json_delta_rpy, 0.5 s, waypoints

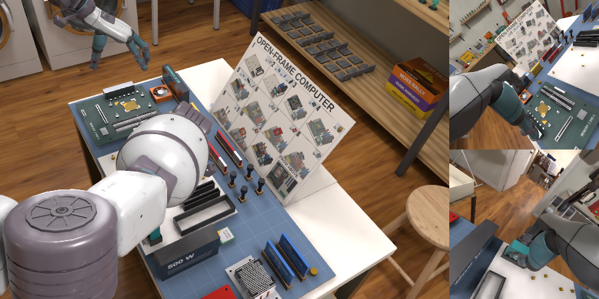R 612 -214 91, 0 0 -100, -99 -12 0, 20, tips 22 37 153, 29 77 155, 6 77 155. L 678 250 178, 1 0 -100, -95 31 -1, 119, tips 22 14 152, 30 -130 154, 6 -130 154. Camera 501 -738 926, 33 58 -75, 91 -41 8

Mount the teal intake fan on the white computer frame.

{"right": {"position": {"x": 0.1, "y": 0.0, "z": -1.6}, "grip": 0.24, "thumb": {"thumb_x": -0.1, "thumb_y": -5.7, "thumb_z": 0.0}, "index": {"index_x": 0.0, "index_y": 5.5, "index_z": -0.3}, "middle": {"middle_x": 0.1, "middle_y": 6.3, "middle_z": -0.3}}, "left": {"position": {"x": 0.3, "y": -0.1, "z": -0.1}}}
